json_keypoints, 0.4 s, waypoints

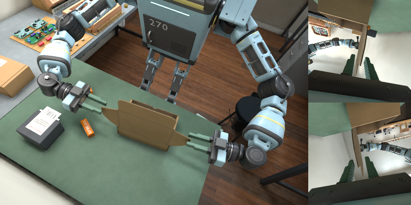R 575 -69 181, -11 98 -15, -99 -11 1, 31. L 539 283 180, 10 -99 -14, 99 10 -1, 27. Base. Camera 865 209 777, -56 -15 -82, -42 90 12
{"right": {"points": [587.5, -186.6, 198.5, 600.0, -65.9, 180.8, 549.4, -71.3, 181.3]}, "left": {"points": [527.6, 401.3, 196.7, 562.6, 285.4, 179.6, 516.2, 280.7, 180.2]}, "base": [0.0, 0.0, 0.000]}

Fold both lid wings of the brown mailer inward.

{"right": {"points": [563.8, -132.4, 190.3, 582.8, -14.6, 171.6, 555.1, -13.3, 172.3]}, "left": {"points": [514.7, 345.6, 187.6, 557.4, 234.0, 169.9, 531.3, 227.2, 170.6]}, "base": [-0.1, 0.0, 0.000]}
